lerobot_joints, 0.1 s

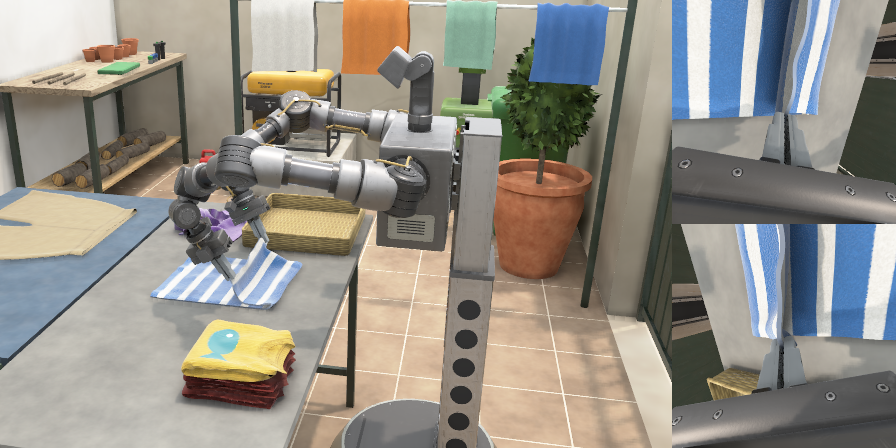R joints 101 2 -124 72 -61 51 69, 500 -53 81, -48 15 -86, 88 10 -47, 3. L joints 105 17 -133 75 -65 53 52, 517 213 87, -48 -16 -86, -88 8 48, 3. Torso joints 687. Base. Camera -77 1858 923, 17 -91 -37, -98 -19 1
{"right_j1.pos": 101.3, "right_j2.pos": 1.8, "right_j3.pos": -124.2, "right_j4.pos": 71.9, "right_j5.pos": -60.9, "right_j6.pos": 51.0, "right_j7.pos": 68.6, "right_grip.pos": 3, "left_j1.pos": 104.6, "left_j2.pos": 16.6, "left_j3.pos": -132.8, "left_j4.pos": 74.8, "left_j5.pos": -65.0, "left_j6.pos": 52.8, "left_j7.pos": 52.1, "left_grip.pos": 3, "t1.pos": 687.0, "forward.pos": 0.0, "left.pos": 0.0, "turn_left.pos": 0.0}

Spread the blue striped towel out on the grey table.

{"right_j1.pos": 98.7, "right_j2.pos": -3.2, "right_j3.pos": -130.8, "right_j4.pos": 62.1, "right_j5.pos": -60.6, "right_j6.pos": 58.4, "right_j7.pos": 63.3, "right_grip.pos": 0, "left_j1.pos": 101.1, "left_j2.pos": 11.1, "left_j3.pos": -138.6, "left_j4.pos": 64.9, "left_j5.pos": -64.8, "left_j6.pos": 59.0, "left_j7.pos": 46.7, "left_grip.pos": 5, "t1.pos": 687.1, "forward.pos": 0.2, "left.pos": 0.0, "turn_left.pos": 0.0}
